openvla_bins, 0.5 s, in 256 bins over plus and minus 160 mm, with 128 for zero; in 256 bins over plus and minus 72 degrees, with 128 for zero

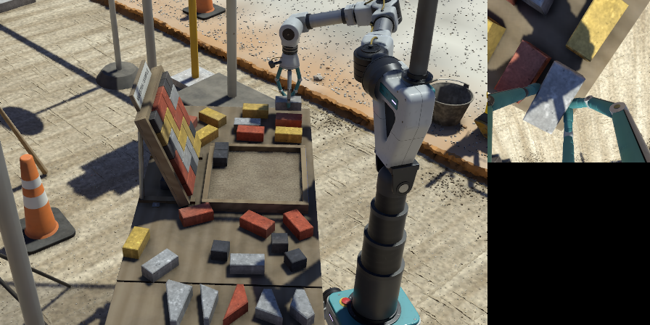R 177 -257 2742, 0 82 58, 2 -58 82, 31, tips 0 -55 200, 4 2 198, -5 2 198. Base. Camera 2288, 0 -82 -58

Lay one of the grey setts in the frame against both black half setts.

81 155 51 130 89 108 42 128 128 128 128 128 128 128 128 128 128 128 128
